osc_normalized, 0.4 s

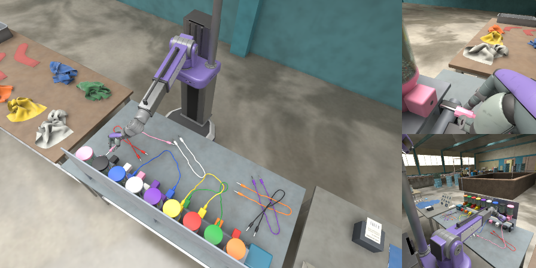R 821 28 160, 55 2 -83, 5 -100 0, 0, tips 16 39 122, 16 62 122, 7 33 70, -8 28 64, -17 31 56. Base. Camera 1132 762 1309, -50 -26 -83, -53 84 6

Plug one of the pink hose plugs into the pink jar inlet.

[0.022, 0.000, -0.014, 0.000, 0.000, 0.000, 1.00, -0.021, -0.113, 0.087, -0.025, 0.119, 0.075, 0.000, -0.007, -0.004, 0.000, 0.000, 0.000, -0.005, 0.002, -0.014, 0.000, 0.000, 0.000]
